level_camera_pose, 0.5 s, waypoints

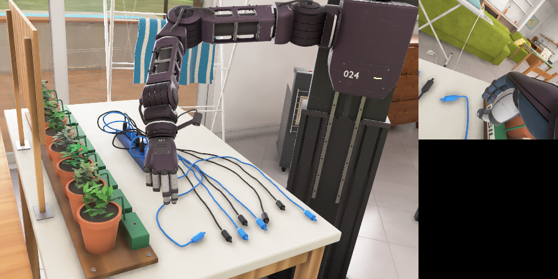R -39 438 702, 11 99 -4, 9 -5 -100, 18, tips 13 24 105, 20 55 105, 5 55 106, -8 33 55, -18 33 50. Base. Camera 536, 4 40 92, 100 -9 0
R490609426511599496509495400018t500500500i500500500m500500500r500500500l500500500 B500500500

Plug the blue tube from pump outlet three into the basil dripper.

R496612418513599502562494422018l501500500
